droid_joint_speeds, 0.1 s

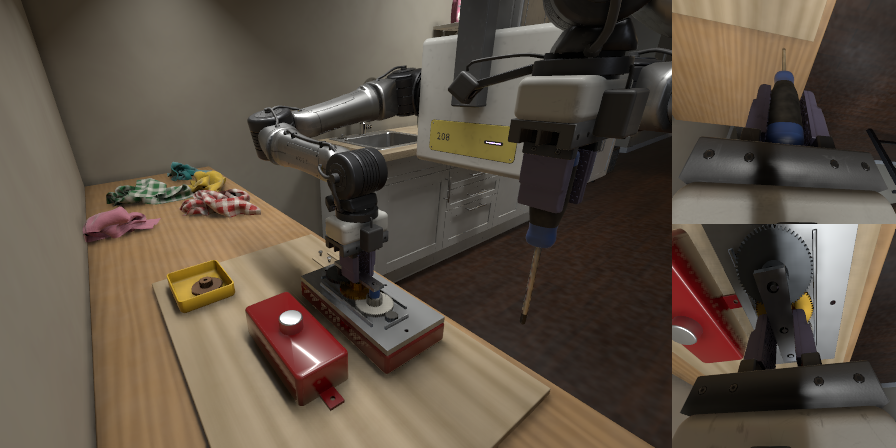R joints 79 14 -93 104 78 -87 2, 430 34 113, 0 0 -100, -100 3 0, 22. L joints 94 65 -75 123 102 -104 149, 407 303 317, 0 0 -100, -100 3 0, 29. Torso joints 382. Base. Camera 761 436 427, -53 -75 -40, -80 59 -3

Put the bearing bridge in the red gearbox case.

[0.00, 0.00, 0.00, -0.02, 0.00, 0.01, -0.02, 0.63, 0.00, 0.00, 0.00, 0.00, 0.00, 0.00, 0.00, 1.00, 0.000, 0.000, 0.000, 0.00]
